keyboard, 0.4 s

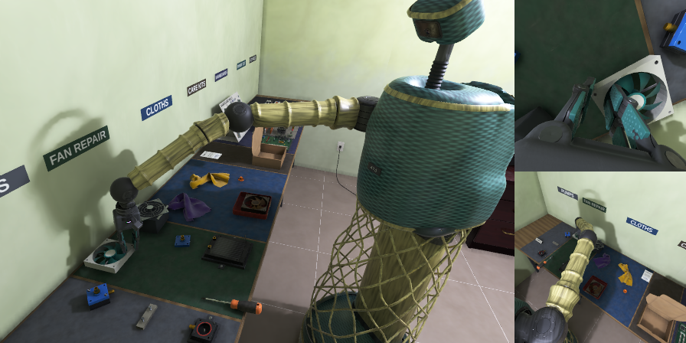R -429 782 822, -7 100 -4, -85 -7 -52, 28. Base. Camera 858, 3 48 88, 100 -6 0

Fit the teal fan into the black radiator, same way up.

> d25 r46 w6 q7 x28
